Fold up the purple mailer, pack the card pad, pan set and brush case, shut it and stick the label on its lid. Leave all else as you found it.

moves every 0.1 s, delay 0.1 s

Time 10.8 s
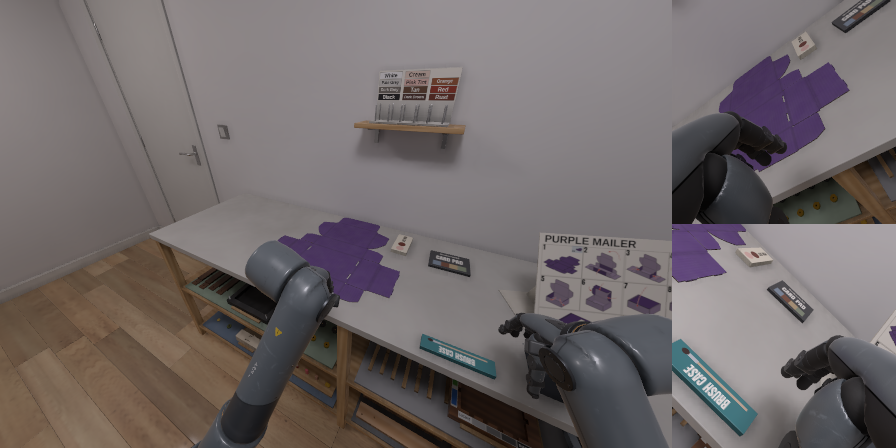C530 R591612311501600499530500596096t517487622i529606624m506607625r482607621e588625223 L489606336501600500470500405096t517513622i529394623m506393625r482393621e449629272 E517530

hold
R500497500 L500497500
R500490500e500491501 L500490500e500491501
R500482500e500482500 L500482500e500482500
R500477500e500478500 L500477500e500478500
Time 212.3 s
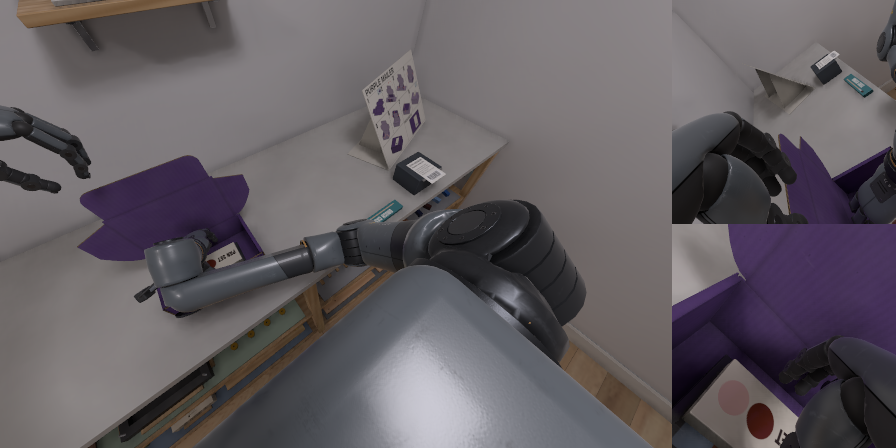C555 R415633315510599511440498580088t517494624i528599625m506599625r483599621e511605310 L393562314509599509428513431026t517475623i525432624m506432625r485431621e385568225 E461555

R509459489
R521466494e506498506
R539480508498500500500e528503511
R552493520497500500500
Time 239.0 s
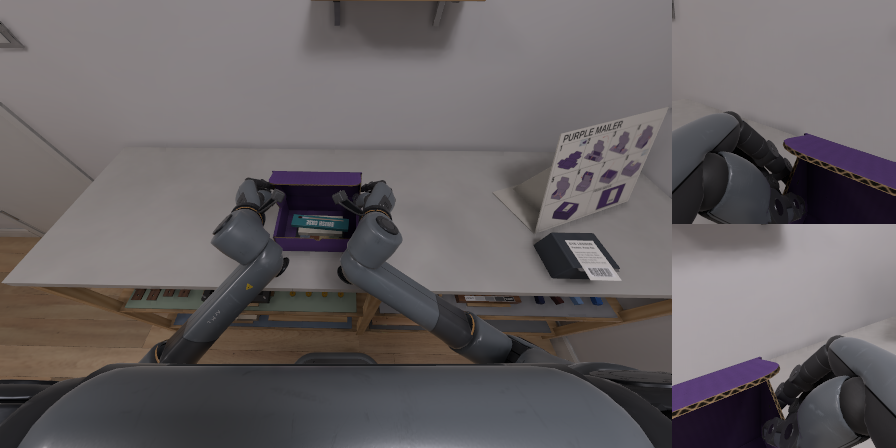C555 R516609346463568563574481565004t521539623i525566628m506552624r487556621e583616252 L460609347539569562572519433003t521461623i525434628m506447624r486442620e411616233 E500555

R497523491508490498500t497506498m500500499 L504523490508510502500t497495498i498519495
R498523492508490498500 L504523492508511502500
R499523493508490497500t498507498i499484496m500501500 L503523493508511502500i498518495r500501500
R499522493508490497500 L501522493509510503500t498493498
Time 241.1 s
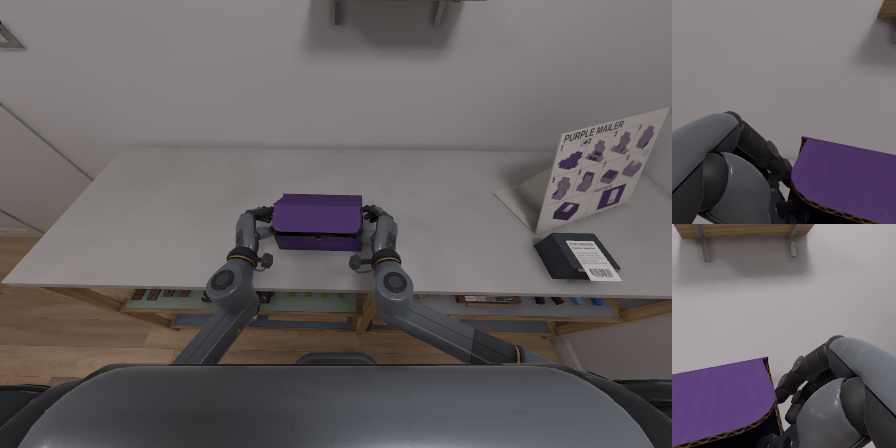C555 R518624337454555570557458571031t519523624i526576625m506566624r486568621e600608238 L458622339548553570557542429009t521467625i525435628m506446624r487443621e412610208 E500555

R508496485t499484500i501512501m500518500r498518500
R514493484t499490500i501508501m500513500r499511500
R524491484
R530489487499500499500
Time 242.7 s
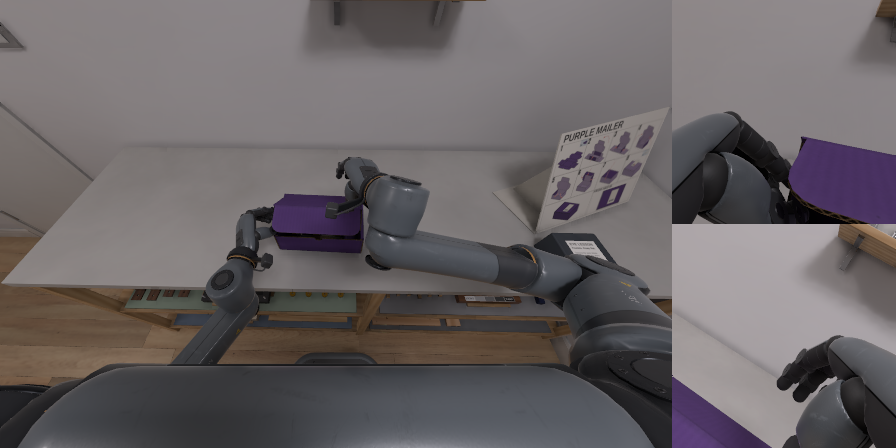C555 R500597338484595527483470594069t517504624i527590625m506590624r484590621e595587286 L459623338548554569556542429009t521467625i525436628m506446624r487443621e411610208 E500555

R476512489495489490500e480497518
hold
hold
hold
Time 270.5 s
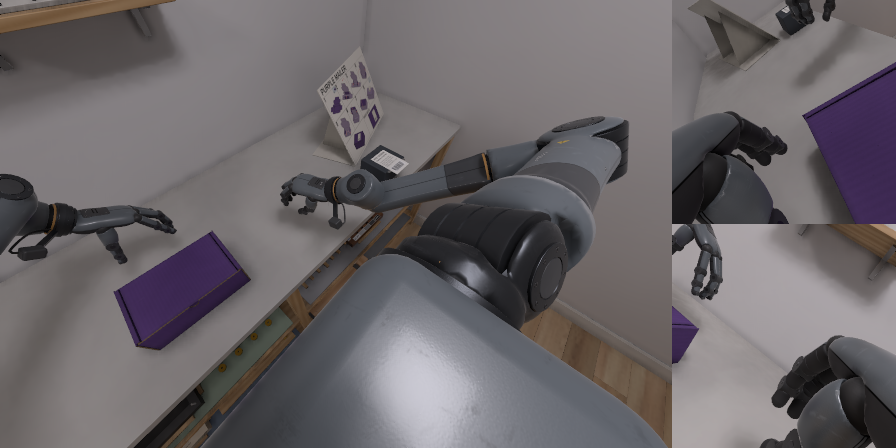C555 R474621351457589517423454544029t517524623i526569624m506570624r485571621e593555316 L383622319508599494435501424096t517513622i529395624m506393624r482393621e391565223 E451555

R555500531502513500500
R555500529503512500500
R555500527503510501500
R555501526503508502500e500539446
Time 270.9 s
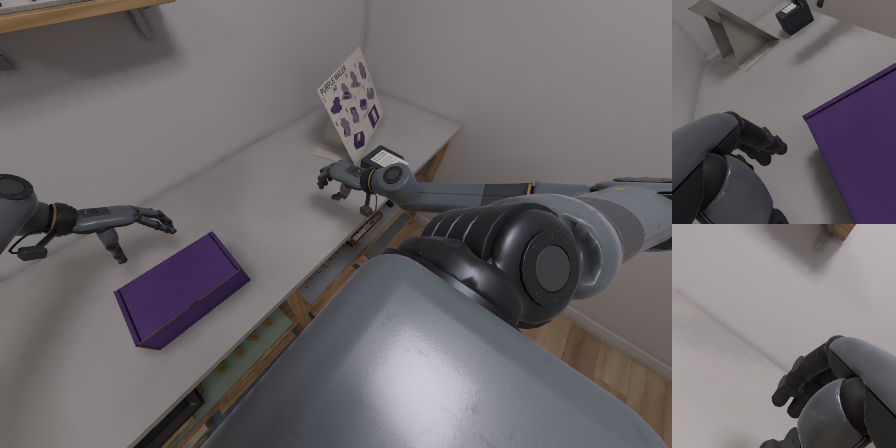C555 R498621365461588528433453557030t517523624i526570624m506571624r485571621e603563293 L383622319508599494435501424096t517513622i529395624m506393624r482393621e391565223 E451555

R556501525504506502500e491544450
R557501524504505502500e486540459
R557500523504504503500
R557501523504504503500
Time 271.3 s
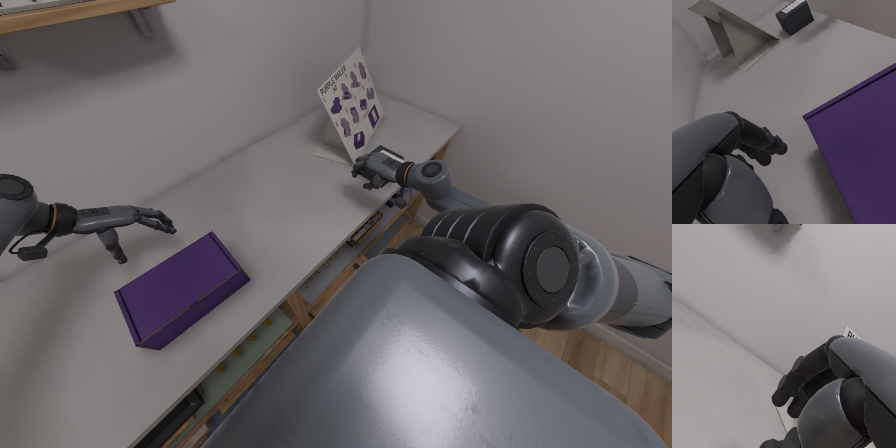C555 R523621376462585536440448560030t517523624i526570624m506571624r485571621e601580272 L383622319508599494436501424096t517513622i529395624m506393624r482393621e391565223 E451555

R558501522505503503500
R558500522505502504500 L500500500
R558501522505501504500
R556503521505500503500
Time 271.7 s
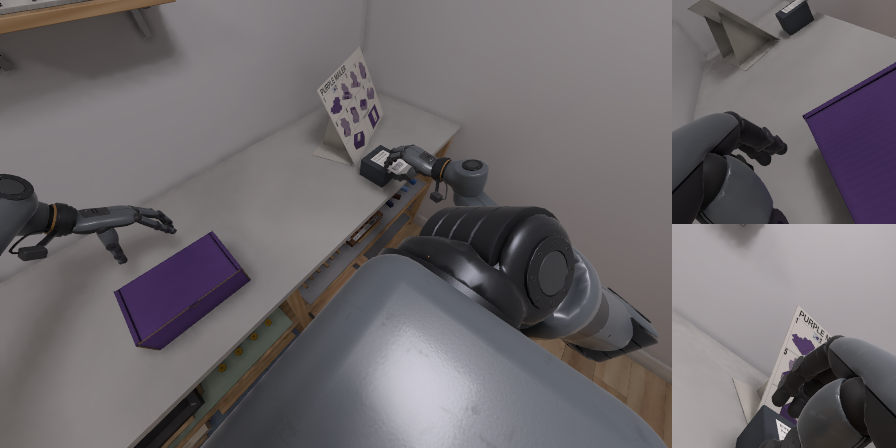C555 R549621386459580543445441559030t517523624i526570624m506571624r485571621e595590268 L383622319508599494436500424096t517513622i529395624m506393624r482393621e391565223 E451555

R539502514504500502500
R516500506
hold
hold
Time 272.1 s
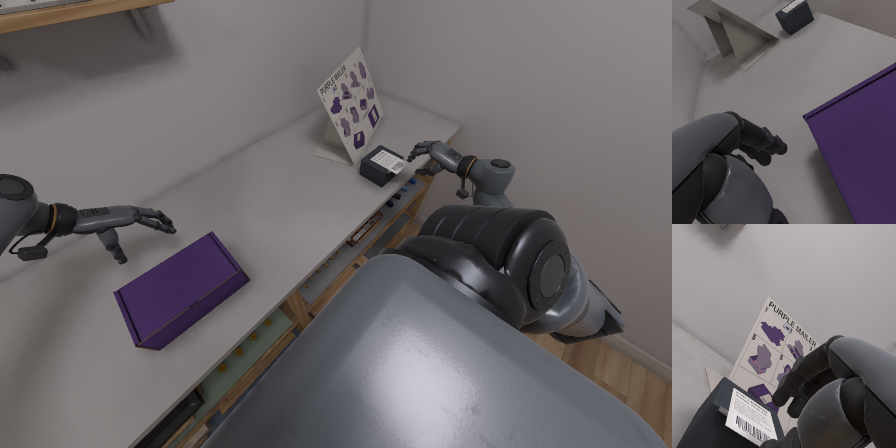C555 R565622392456576547447435555030t517523624i526570624m506571624r485571621e593593272 L383622319508599494436500424096t517513622i529395624m506393624r482393621e391565223 E451555

hold
hold
R500501500
R501501500
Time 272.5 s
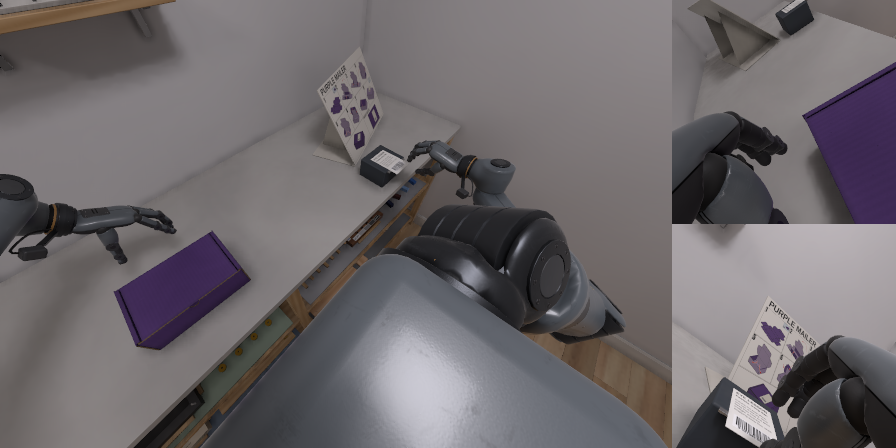C555 R565622392456577547447436556030t517523624i526570624m506571624r485571621e593593272 L383622319508599494436500424096t517513622i529395624m506393624r482393621e391565223 E451555

hold
hold
hold
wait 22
R498509501507501506500
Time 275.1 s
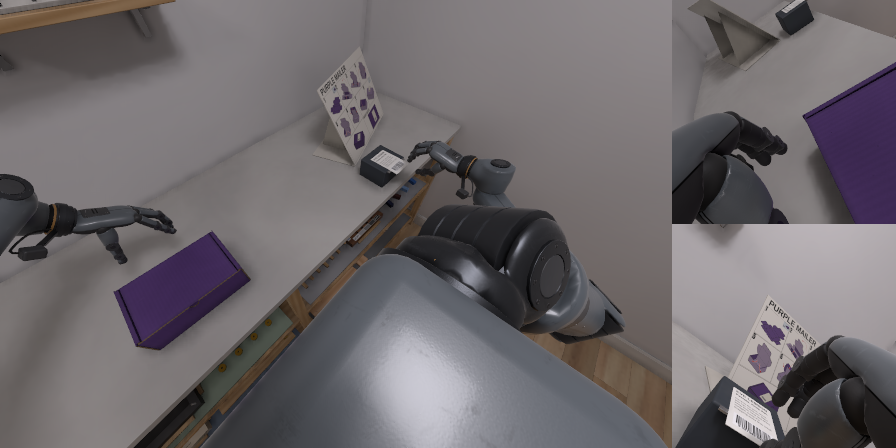C555 R565622392456577547447436556030t517523624i526570624m506571624r485571621e593593273 L383622319508599494436500424096t517513622i529395624m506393624r482393621e391565223 E451555

R496518502513501513500
R494522503516501515500
R493522504515501514500
R491518506512501510500
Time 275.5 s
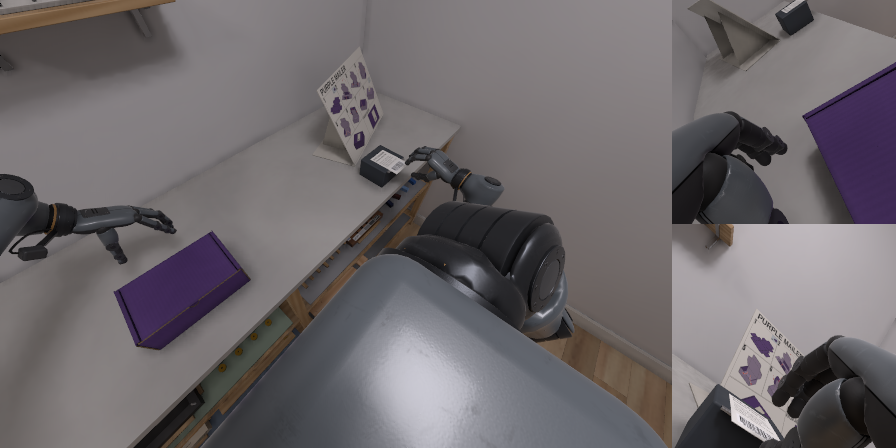C555 R563627393446561558459421545030t517523624i526570624m506571624r485571621e582605274 L383622319508599494436500424096t517513622i529395624m506393624r482393621e391565223 E451555

R489513510508501506500e477516516
R487508513503500503500
R486506514500500501500
R489503513
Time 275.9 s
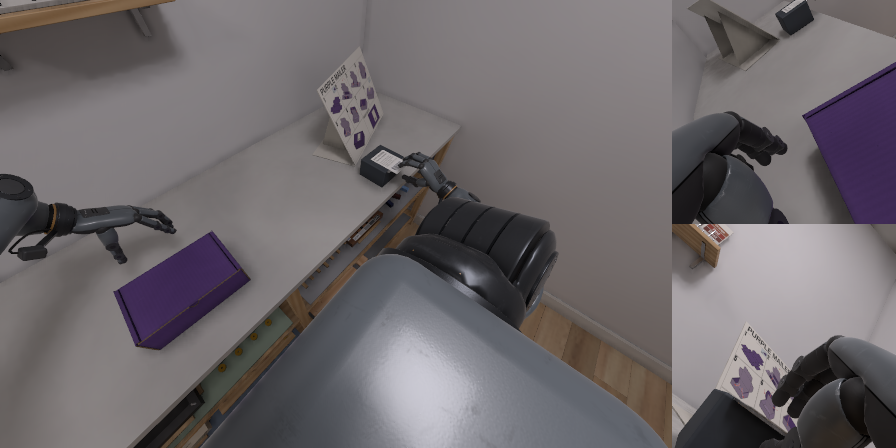C555 R558633397441547566468412535030t517523624i526570624m506571624r485571621e572612280 L383622319508599494436500424096t517513622i529395624m506393624r482393621e391565223 E451555

R491502510
hold
hold
R501499500
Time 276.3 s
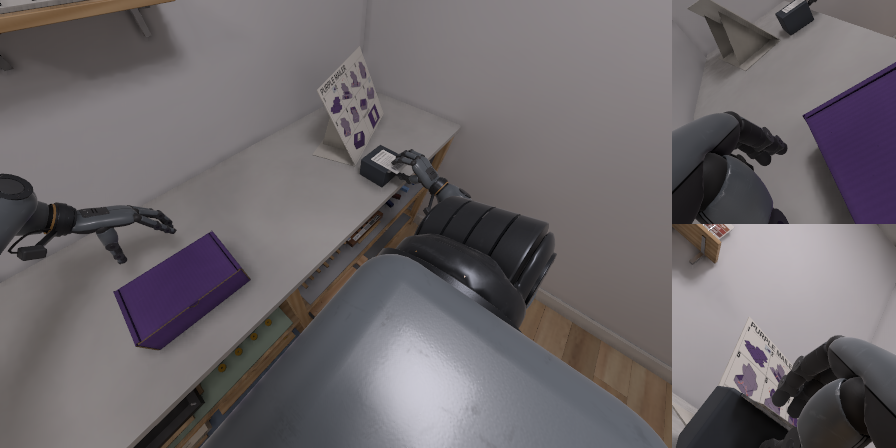C555 R554634402441547565469412535030t517523624i526570624m506571624r485571621e570613284 L383622319508599494436500424096t517513622i529395624m506393624r482393621e391565223 E451555

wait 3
R499500500
hold
hold
R500499500
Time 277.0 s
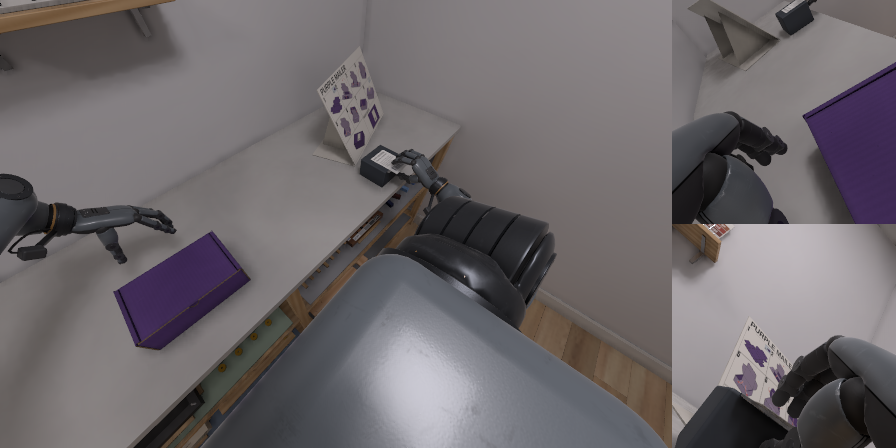C555 R554634402441547565468412535030t517523624i526570624m506571624r485571621e570613284 L383622319508599494435500424096t517513622i529395624m506393624r482393621e391565223 E451555

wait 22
Rt500502500m500499500r500498500
Rt500506500i500496500m500495500r501494500
hold
Rt500505500m500495500r501494500
Rt500505500i500496500m500495500r501494500
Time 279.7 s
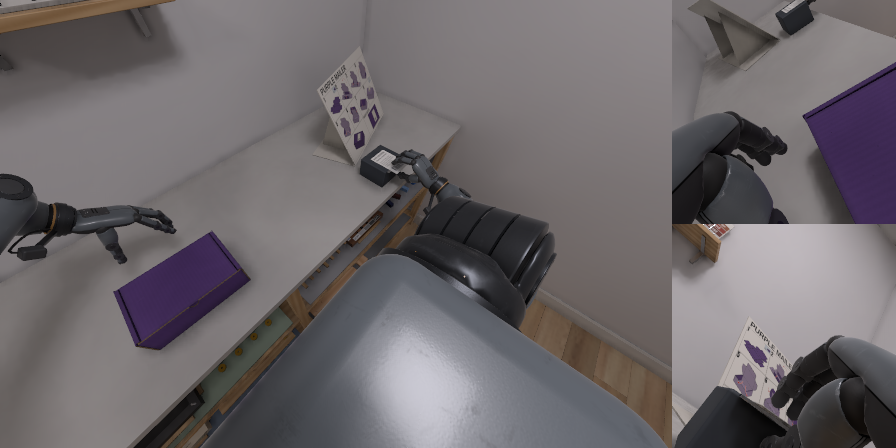C555 R554634402441547565468412535023t517528624i525567624m506567625r486566621e570613284 L383622319508599494436500424096t517513622i529395624m506393624r482393621e391565223 E451555

Rt500505500i500496500m500495500r501494500
Rt500505500i500496500m500495500r501494500
Rt500505500i500496500m500495500r501494499
Rt500505500i500496500m500495500r501494499
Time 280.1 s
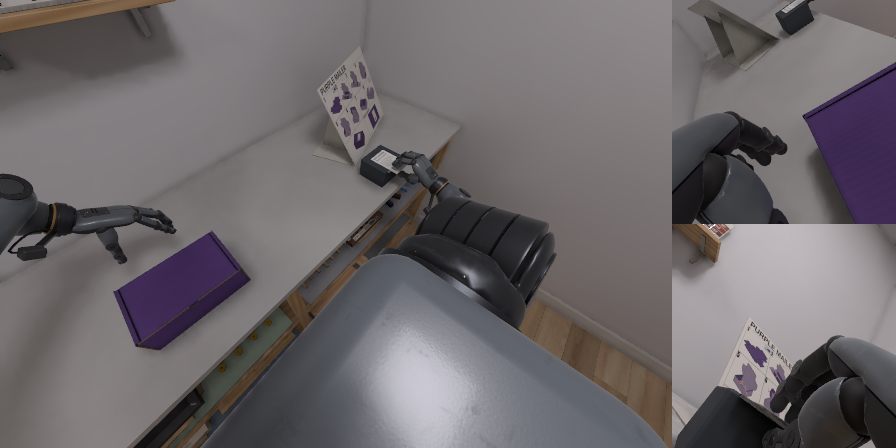C555 R554634402441547565468412535013t517533624i525563624m506561625r486559621e570613284 L383622319508599494436500424096t517513622i529395624m506393624r482393621e391565223 E451555

Rt500505500i500496500m500495500r500496500
Rt500505500i500496500m500500499r500500499
Ri500496500m500501499r500501500
Rt500500499i500495500
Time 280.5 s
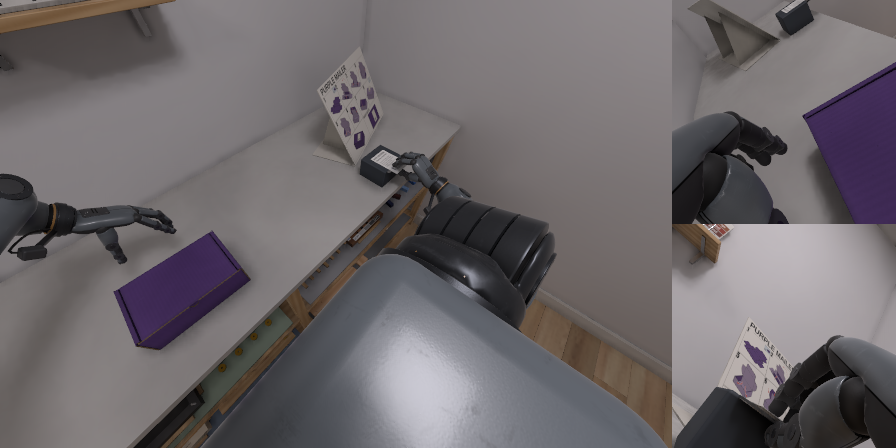C555 R554633402441547566468412535004t517538624i525559625m506558625r487556622e570613284 L383622319508599494436500424096t517513622i529395624m506393624r482393621e391565223 E451555

Rt500504498i500498499m500497499r500499500
Rt501509497i500496498m500495499r500497499
Rt501514496i500494497m500494499
Ri499492497r500497499
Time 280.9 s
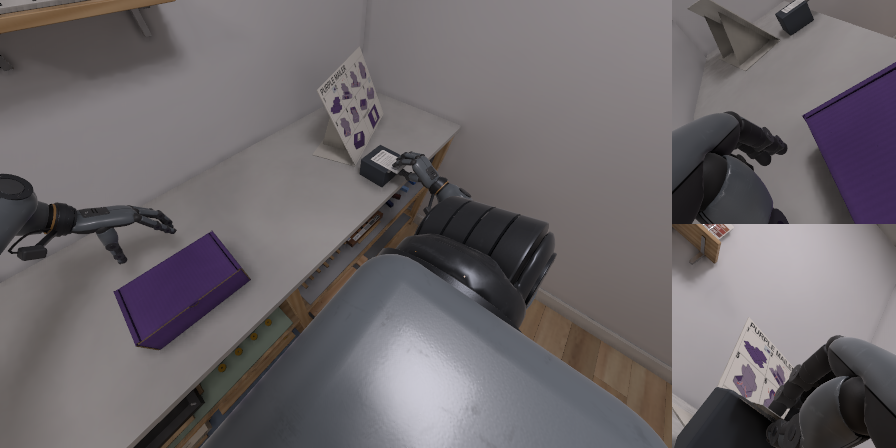C555 R554633402441547566469412535000t517541623i524558625m506558624r487557621e570613284 L383622319508599494436500424096t517513622i529395624m506393624r482393621e391565223 E451555

R500498500t501510496
R500494500m500494497
R500487500r500497499
R500480500t502509497i500497499m500497498
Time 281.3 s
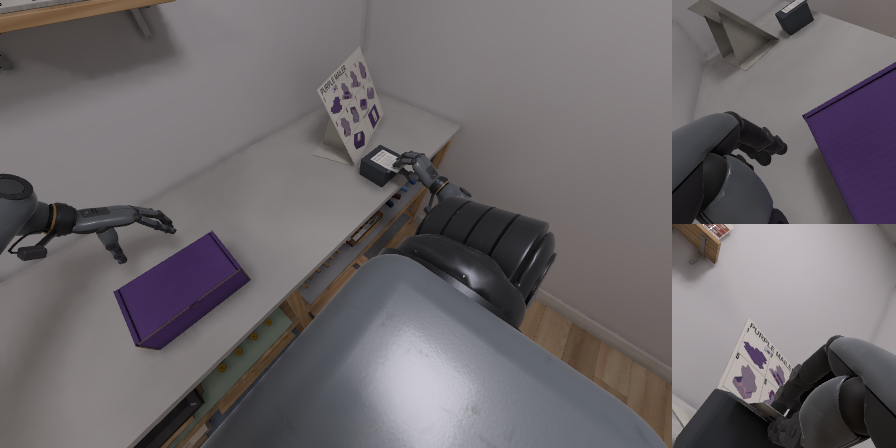C555 R554632402441547565468412535000t516542623i524555624m506556624r487556621e571612282 L383622319508599494435500424096t517513622i529395624m506393624r482393621e391565223 E451555

R499474500t502509497i500497499
R500471500
R500467500t502505499i500497499
R500463500m500498500
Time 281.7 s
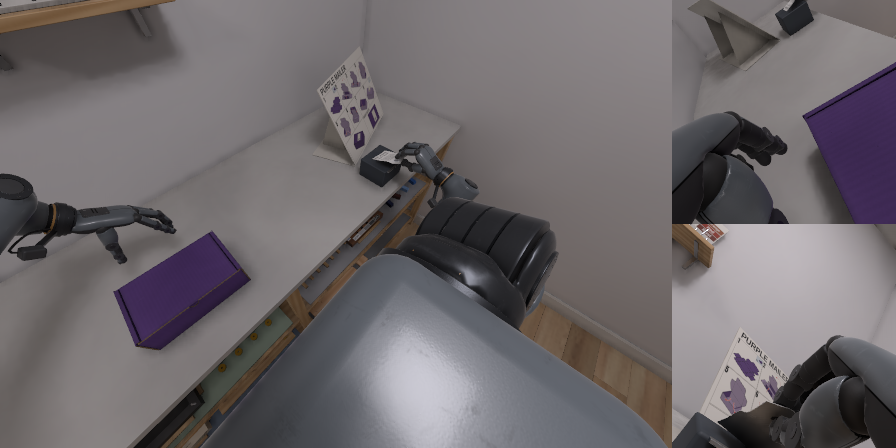C555 R554620402441547566468412535000t517543622i524556624m506556624r487554620e576610280 L383622319508599494435500424096t517513622i529395624m506393624r482393621e391565223 E451555

R500472499
R500488499
hold
hold
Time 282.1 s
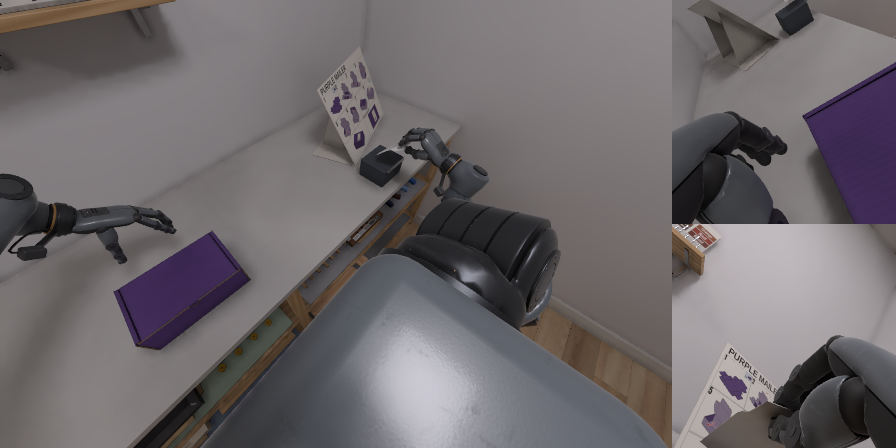C555 R554611402441547566468412535000t517543623i524556624m506556624r487554620e578608279 L383622319508599494435500424096t517513622i529395624m506393624r482393621e391565223 E451555

hold
hold
R501500499 L500500500
L500500500
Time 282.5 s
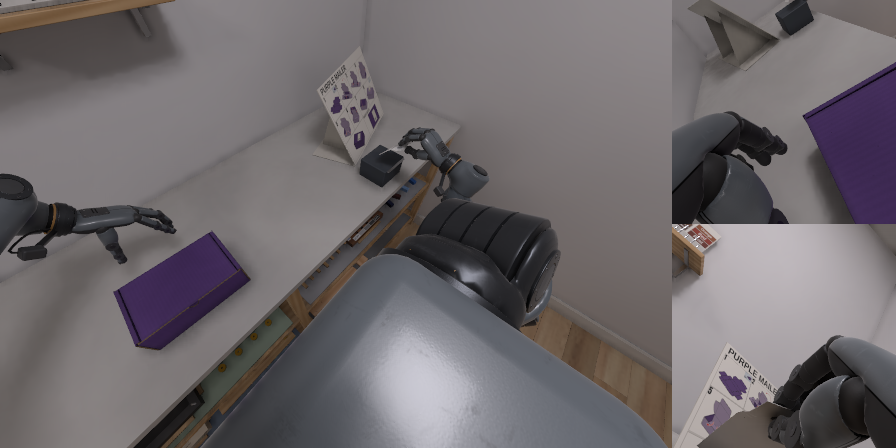C555 R554611402441547566468412535000t517543623i524556624m506556624r487554620e578608279 L383622319508599494435500424096t517513622i529395624m506393624r482393621e391565223 E451555

hold
hold
R500500500t501506498i500496499m500497499
hold
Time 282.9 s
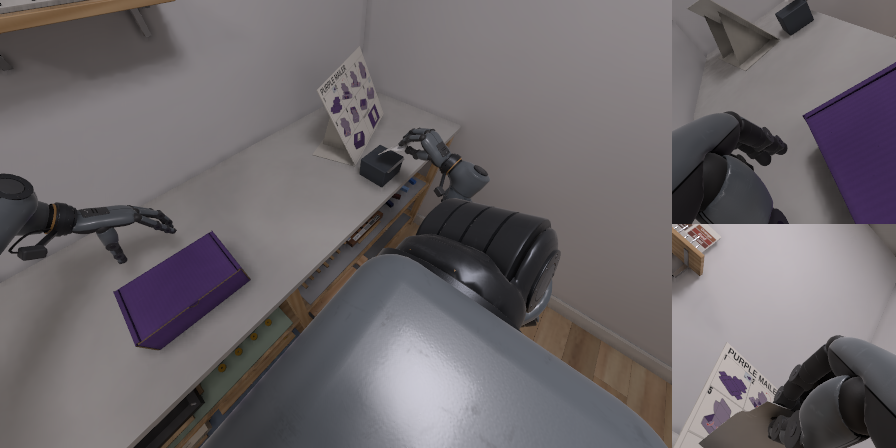C555 R555611402441547566469412535000t517543623i524556624m506556624r487554620e578608279 L383622319508599494435500424096t517513622i529395624m506393624r482393621e391565223 E451555

hold
hold
hold
hold
hold
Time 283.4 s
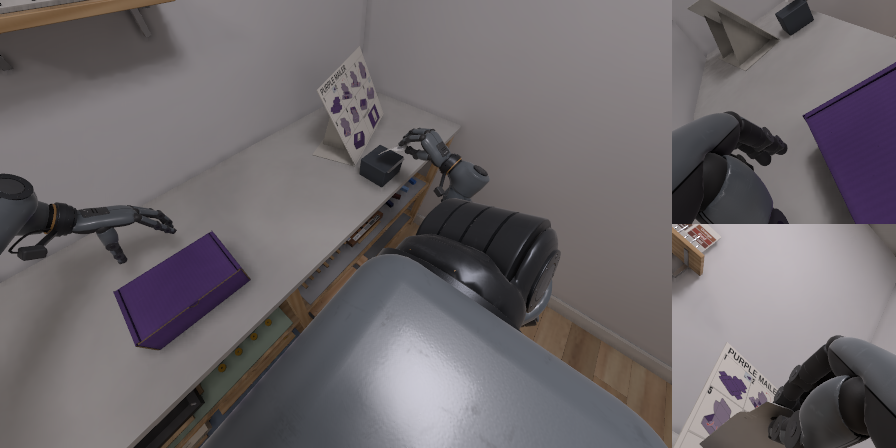C555 R555611402441547566469412535000t517543623i524556624m506555624r487554620e578608279 L383622319508599494436500424096t517513622i529395624m506393624r482393621e391565223 E451555

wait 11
Rm500497498
hold
hold
E504500
E523500
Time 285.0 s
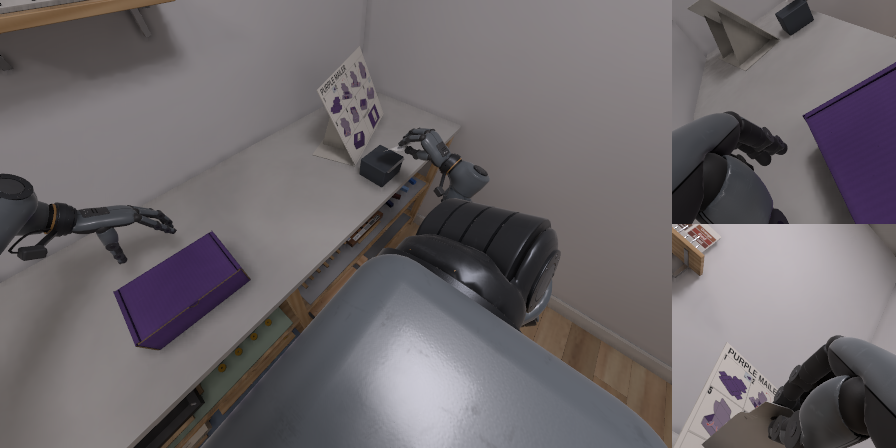C555 R555611402441547566469412535000t517543623i524556624m506555624r487554620e578608279 L383622319508599494435500424096t517513622i529395624m506393624r482393621e391565223 E451555

E553500
E587500
E613500
E627500
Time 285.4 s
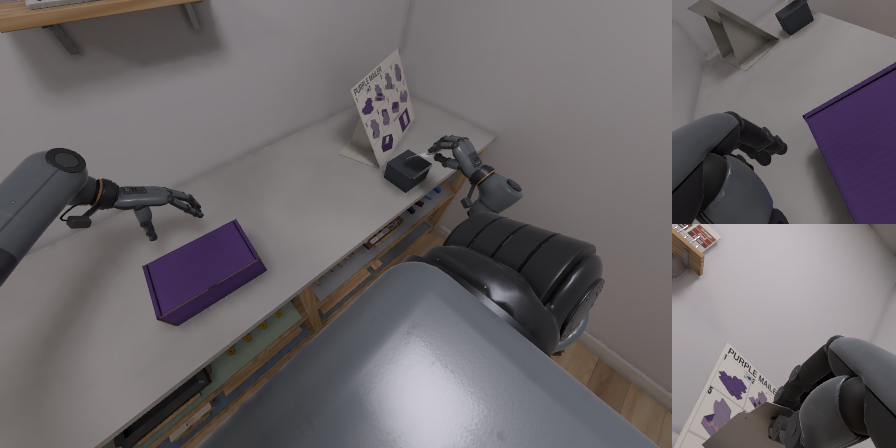C555 R594611383459547578478412542000t517543623i524556624m506555624r487554620e587608259 L408622345506599492419500441096t517513622i529395624m506393624r482393621e393565249 E465555

E624500
E606500
E574500
hold
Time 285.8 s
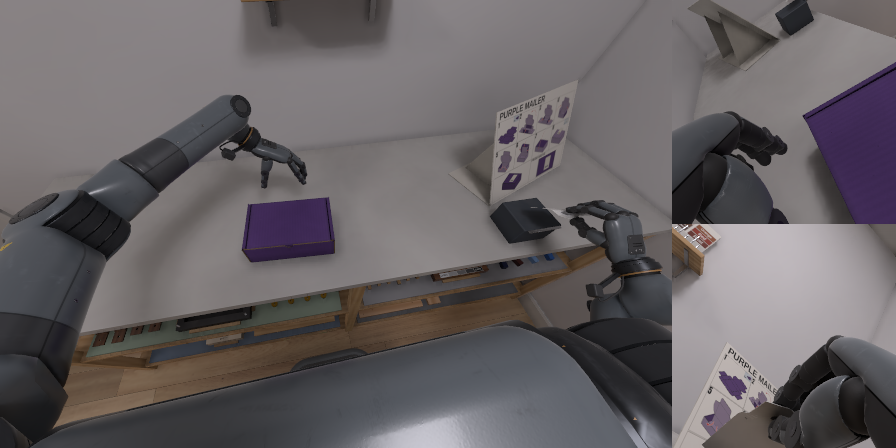C555 R653611325498547588499412547000t517543623i524556624m506555624r487554620e591608216 L469622374502599490401500484096t517513622i529395624m506393624r482393621e413565295 E492555

hold
hold
hold
hold
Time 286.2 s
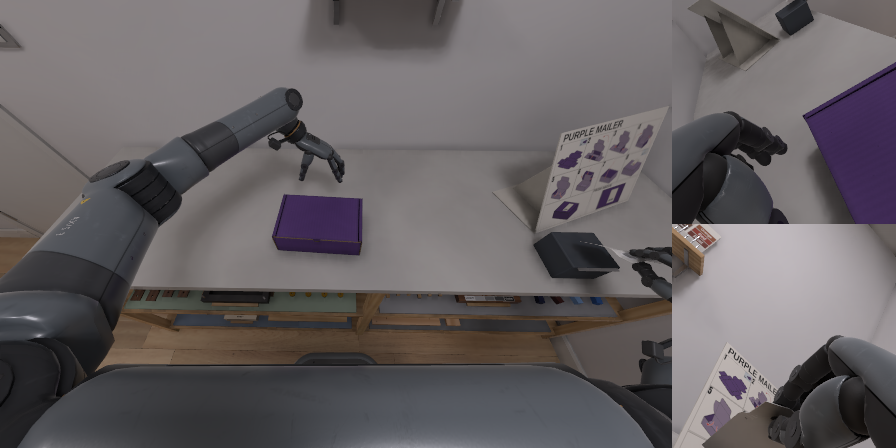C555 R665611302510547588505412547000t517543623i524556624m506555624r487554620e588608204 L489622377501599490400500498096t517513622i529395624m506393624r482393621e423565307 E500555

Ri500495498
hold
hold
hold
hold
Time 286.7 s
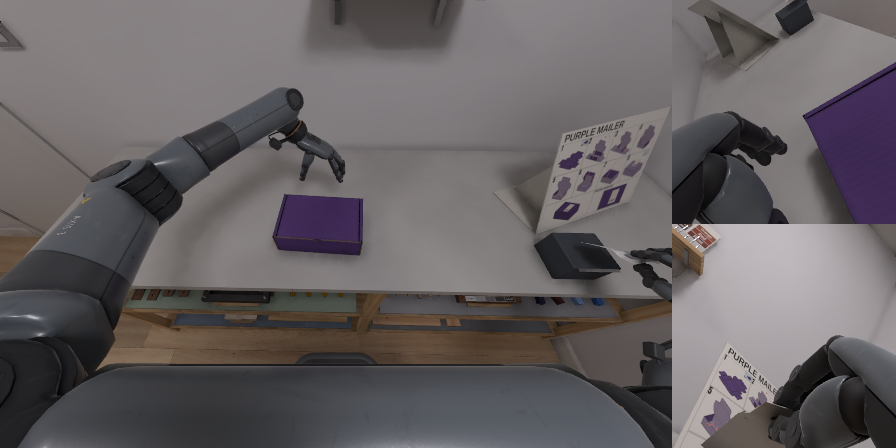C555 R665611302510547588506412547000t517543623i524556624m506555624r487554620e588608204 L490622377501599490400500498096t517513622i529395624m506393624r482393621e423565307 E500555

R483497506499499500500e489504497 L484499487500500502500t500489502i499506501m500506500r500505500
R466493511498499499500 L468497474500500503500t500483502i499511501m500512500r501511500
R457490511498500499500 L461496470500500503500t500484501i499511500m500513500r501511500
R454490511497500499500 L462495471500500503500t500489500i499508499m500513500r501511500
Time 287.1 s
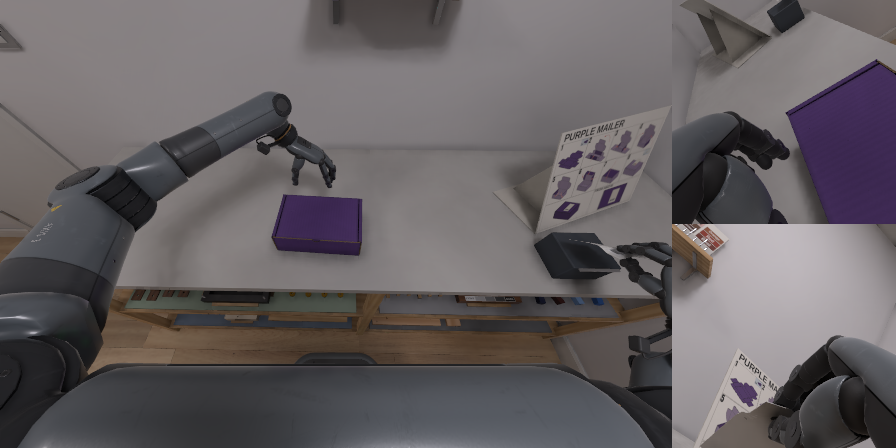C555 R655610305510549587505413549000t517543623i524556624m506555624r487554620e584609202 L481621370497599490400497498081t517501624i528404626m506401624r483401621e413565303 E500555

R455493512497499499500 L464493473500500504500t500490499i499507499m500512500r501511500
R455495512497499500500t502508498i500494498m500496499 L466492475500501504500t500487500i499511500m500512500r501511500e467487477
R452495512498499500500t502509497i500493497m500496498 L472497475500501504500t500484500i499512500m500512500r501511500
R448495512498499499500 L478503476500501503500i499511500m500512500r501511500
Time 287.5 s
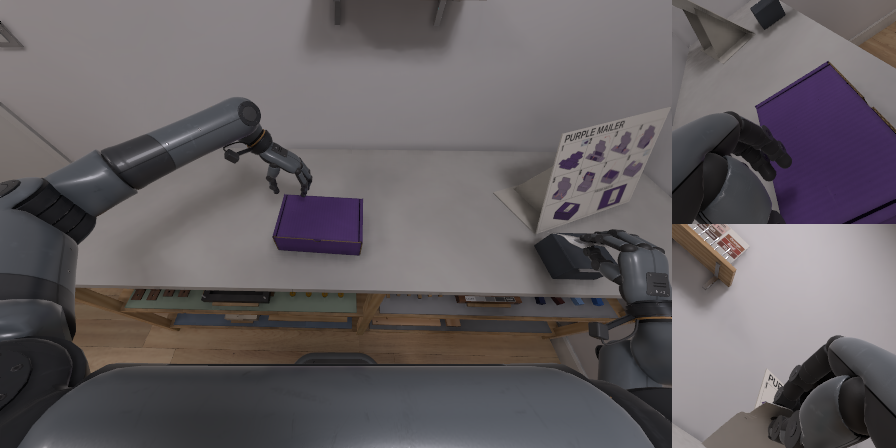C555 R635607310510553584504415553000t517543623i524556624m506555624r487554620e574609195 L465618358492599492400492499055t517487624i527415625m506416624r484414621e397562293 E500555

R447496512497499499500t502510496 L487503485t500491500i499512500m500512500r501512500
R447497512497500500500m500496498e481497489 L496501496499500501500t500493500i499512500m500512500r501512500
R448499513497500501500e482497491 Lt500500499i500502500m500501500r501507500
R449499513497499501500 L501500501t501486497i499508498m500504499r501507499
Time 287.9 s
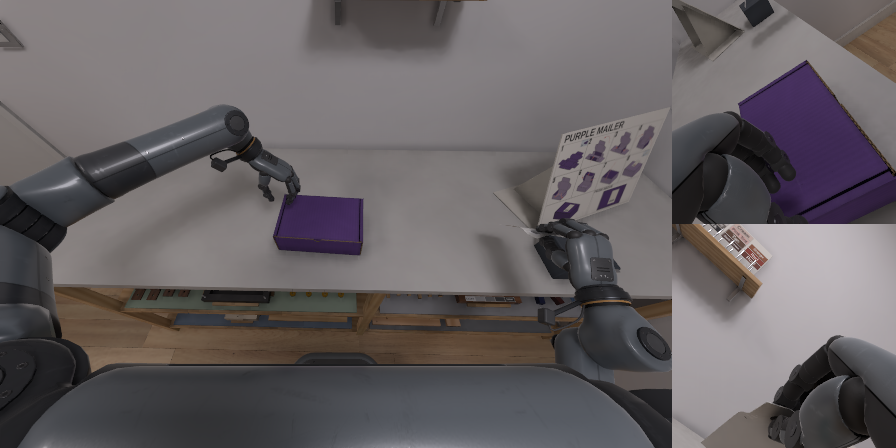C555 R610605316511557582503418557000t517543623i524555624m506554624r487554620e564607188 L461619353489599491401489499028t517475624i526430625m506431624r485429621e392560288 E500555

R448498512 Lt500498500i500504500m500503500
R447497510498499500500 Lt500493499i499507499m500504500
R446497511498500501500 Lt501484494i499512497m500507498
R447499511498500501500 L500500500t500502500i500501500m500501500
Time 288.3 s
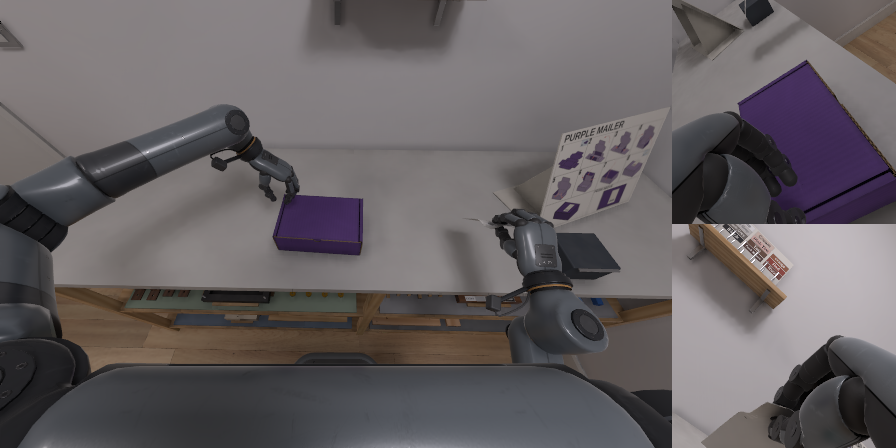C555 R587604321511559580504419559000t517543623i524555624m506554624r487554620e561605185 L461619353489599491401489499014t517466622i525437624m506434624r486433621e392560288 E500555

R448500511499499501500 Lt500494498i500504499m500502499
R448499511499499501500e518501504 Lt499512504i501493502m500498501
R447499511499500501500e521504510
R447500510e508510515
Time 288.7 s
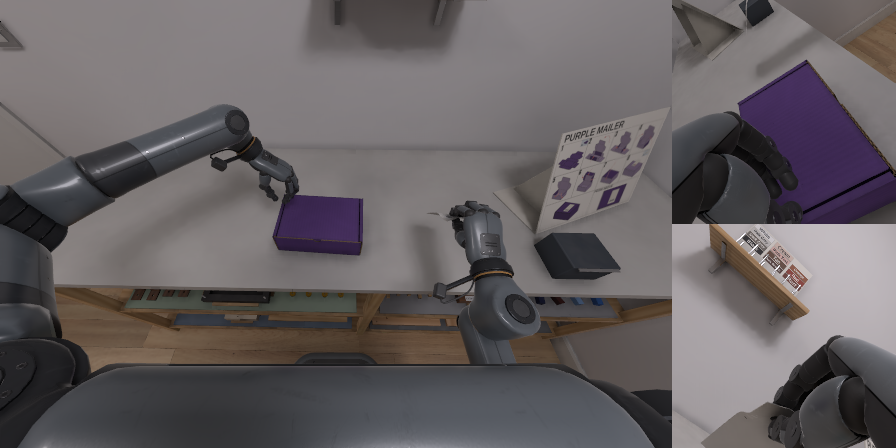C555 R566604326510560579504420560000t517543623i524555624m506554624r487554620e564605186 L461619353489599491401489499014t517467622i525437624m506435624r486433621e392560288 E500555

R447500510500500501500e495515518 Lm500499501
R446500510e499516523
R447499510501499501500e504517528
R448500510502499501500e503517532
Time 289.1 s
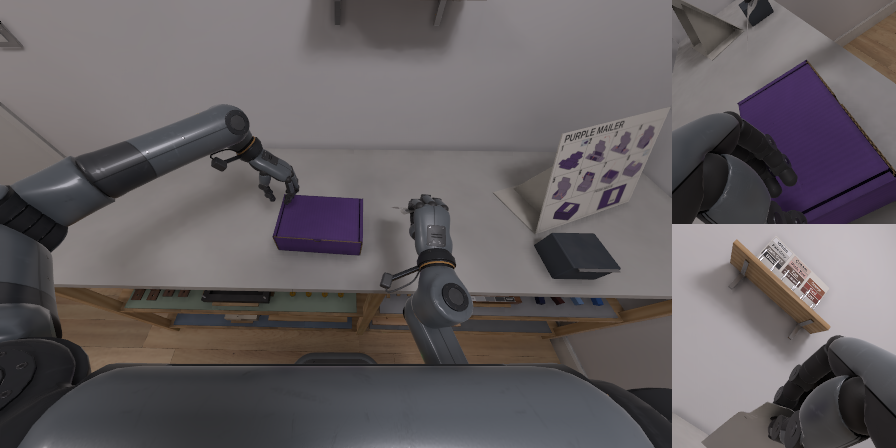C555 R543604330510560579506420560000t517543623i524555624m506554624r487554620e565611194 L461619353489599491401489499022t517472624i525434624m506433625r486433621e392560288 E500555

R450501510502500500500e502517535
R452501509502500499500e501515538
R454501508502499499500e498514538
R455501508502499500500e499513541
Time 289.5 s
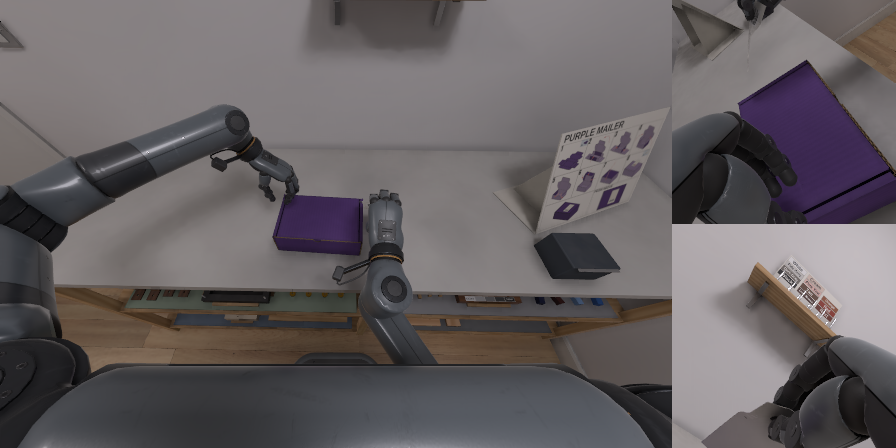C555 R519604335510557582505418557000t517543623i524555624m506554624r487554620e565619213 L461619353489599491401489499022t517472624i525434624m506433625r486433621e392560288 E500555

R456502508502499500500e501510548
R457505508502500499500e501507552
R458508508503500499500e498504553
R459509508503499499500e494501550
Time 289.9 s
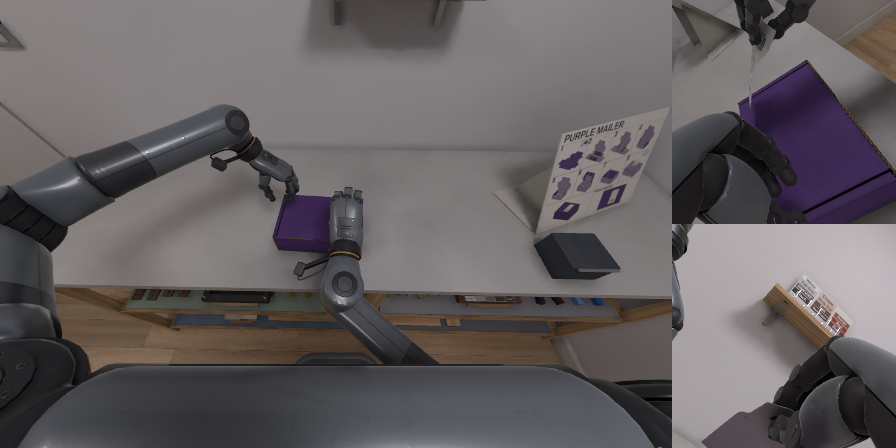C555 R502605338511554584505416553000t517543623i524555624m506554624r487554620e565622229 L461619353489599491401489499022t517472624i525434624m506433625r486433621e392560288 E500555

R462512507502499499500e487499536
R468514506502500499500
R481509503
hold
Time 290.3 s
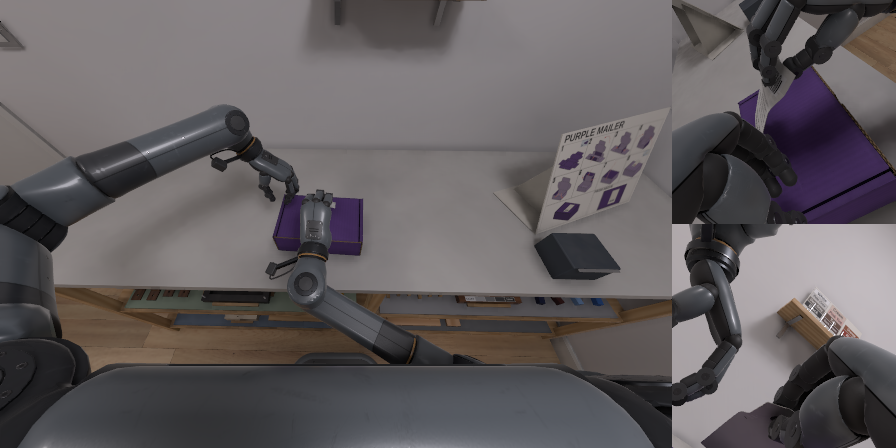C555 R487611341512550586503413550000t517543623i524555624m506554624r487554620e560623245 L461619353489599491401489499022t517472624i525434624m506433625r486433621e392560288 E500555

Rt501508498i500494498
Rt501506498i500495498
hold
hold
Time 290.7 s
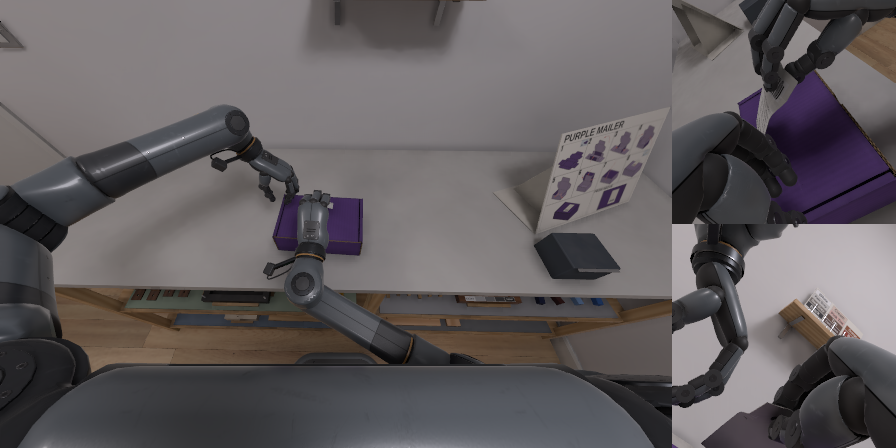C555 R486611341511550586503414550000t517543623i524555624m506554624r487554620e558623246 L461619353489599491401489499022t517472624i525434624m506433625r486433621e392560288 E500555

Ri500495499m500497499
R500500501
hold
hold
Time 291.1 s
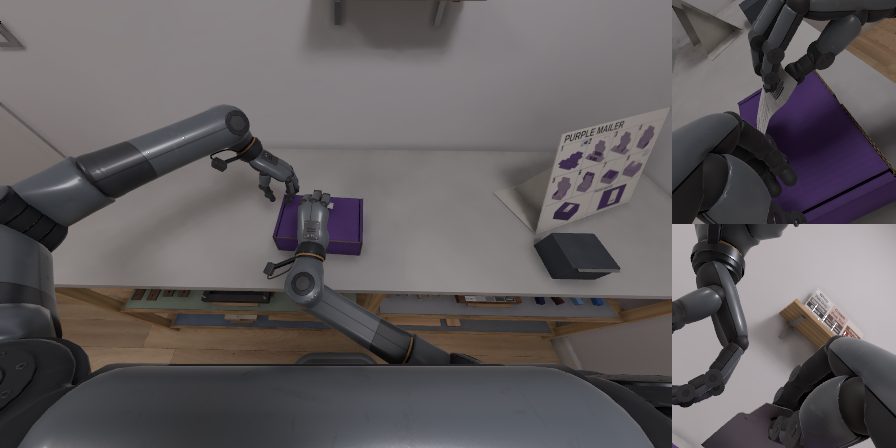C555 R486611341511550586503414550000t517542623i524555624m506554624r487554620e558623246 L461619353489599491401489499022t517472624i525434624m506433625r486433621e392560288 E500555

hold
R500507499 L501500498
R499514498 L502500497
R499517497
R499517497
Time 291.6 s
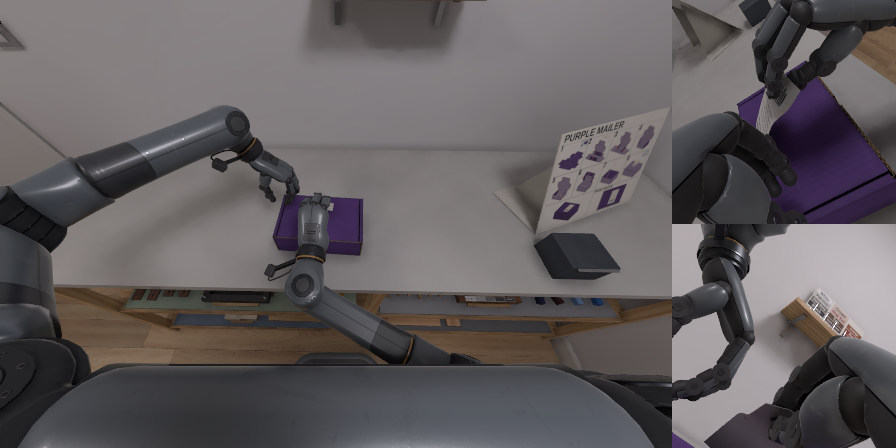C555 R486614341511550586503414550000t517542623i524555624m506554624r487554620e559623246 L461619353489599491401489499022t517472624i525434624m506433625r486433621e391560288 E500555

R500516497
R500514497
R500513498
R500512498
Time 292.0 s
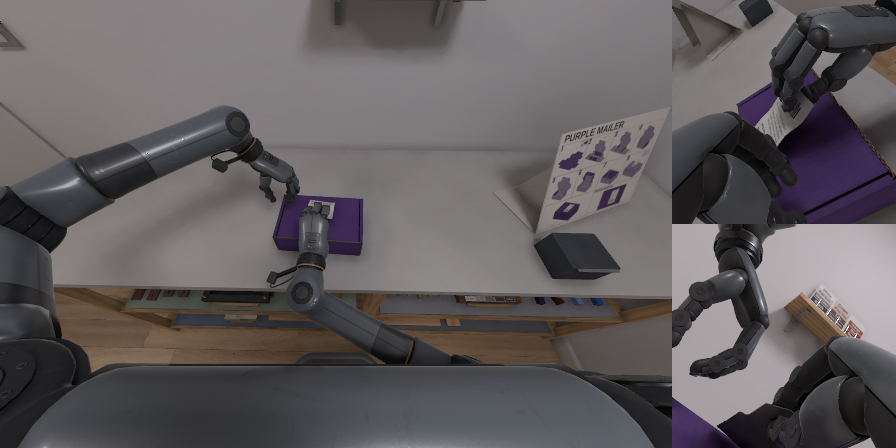C555 R486621339511550586503413550000t517542623i524555624m506554624r487554620e560623245 L461619353489599491401489499022t517472624i525434624m506433625r486433621e391560287 E500555

R500506499
R500502500500499500500
hold
hold
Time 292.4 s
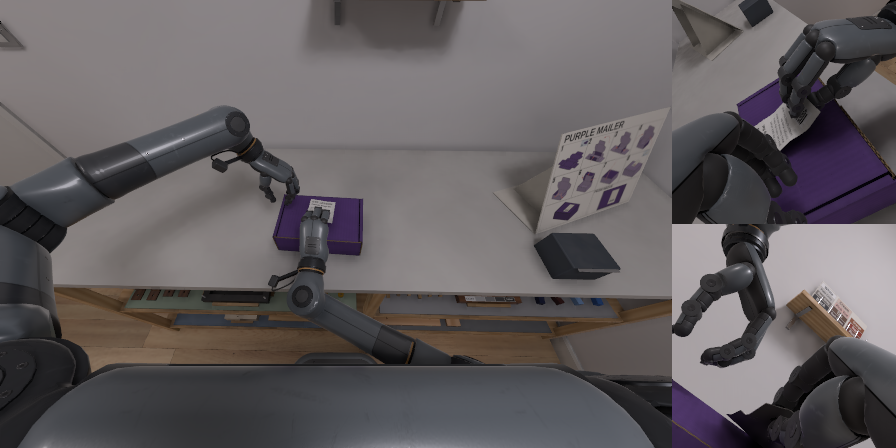C555 R486624339511550586503413550000t517542623i524555624m506554624r487554620e560623245 L461619353489599491401489499022t517472624i525434624m506433625r486433621e391560287 E500555

hold
hold
R500499500t501504499i500498499m500499499 L507501500
R500498500t500501500i500499500m500499500 L513501499
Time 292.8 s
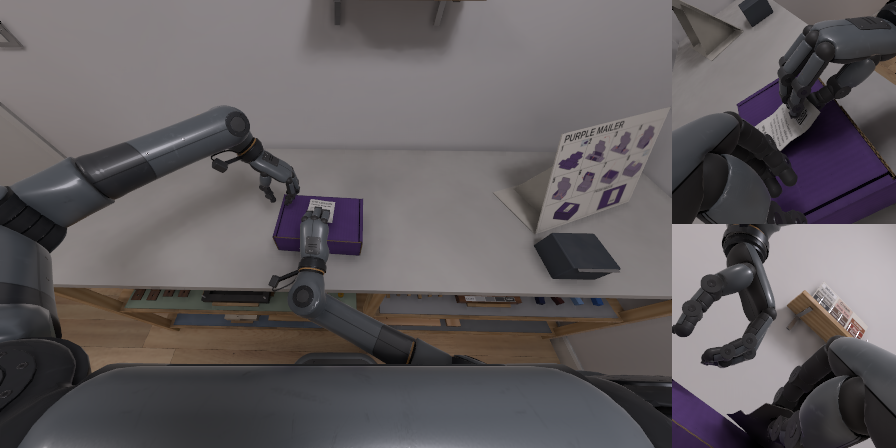C555 R486624339511550586503413550000t517542623i524555624m506554624r487554620e560623245 L461619353489599491401489499022t517472624i525434624m506433625r486433621e391560287 E500555

Rt500499500i500501500m500501500r500501500 L516501499500499500500
Rt500498500i500502500m500502500r500502500 L516502500
R500501499t500497500i500503500m500503500r500503500 L515502500
Rt500497500i500503500m500504500r500504500 L514502500
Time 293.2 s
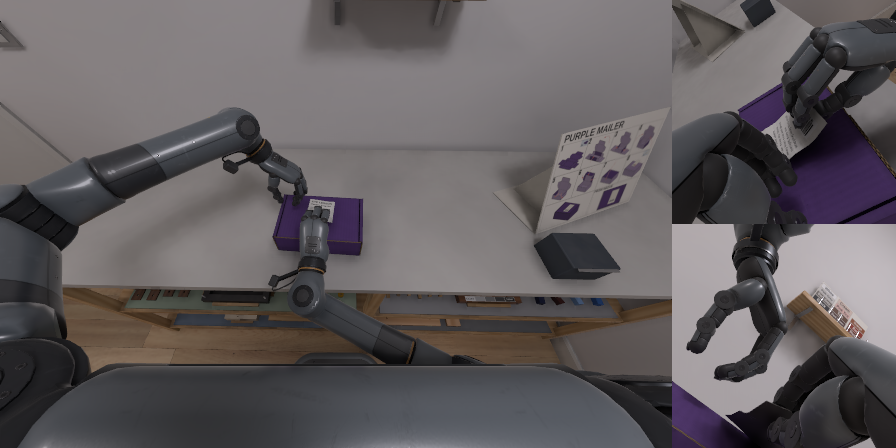C555 R486623339511550586503413550000t516541623i524556624m506555624r487555620e560623245 L467620352489599491401489498022t517472624i525434624m506433625r486433621e394561290 E500555

R500501500t500488500i501508500m500509500r499509500 L509501499
Rt500486499
Rt501486499r499506501
Rt501490499 L500500500
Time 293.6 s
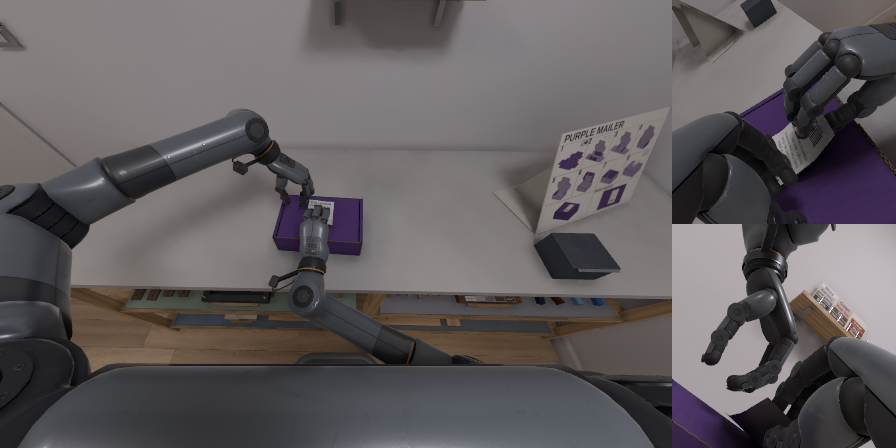C555 R486624339511550586503413550015t517532623i525563624m506563624r486562620e560623245 L471621352489599491401489498022t517472624i525434624m506433625r486433621e395562291 E500555

Rm500501501
Rr500501500
Rt500500501
Rt499502501
